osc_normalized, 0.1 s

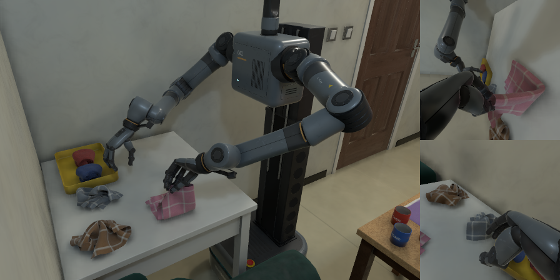R 647 -69 882, 0 10 -99, 100 5 1, 42, tips 17 18 124, 26 76 125, 6 76 124, -15 76 121. L 550 174 891, 65 -8 -75, 1 100 -9, 0, tips 14 -42 124, 24 -52 125, 6 -52 127, -13 -48 121. Base. Camera 861 925 1477, -46 -76 -46, -86 51 0

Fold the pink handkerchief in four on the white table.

[0.000, 0.000, 0.000, 0.000, 0.000, 0.000, 0.13, 0.000, 0.000, 0.000, 0.000, 0.000, 0.000, 0.000, 0.000, 0.000, 0.000, 0.000, 0.000, -0.004, -0.061, -0.008, 0.105, 0.006, 0.001, 1.00, 0.000, 0.000, 0.000, 0.000, 0.000, 0.000, 0.000, 0.000, 0.000, 0.000, 0.000, 0.000, 0.000, 0.000, 0.000]
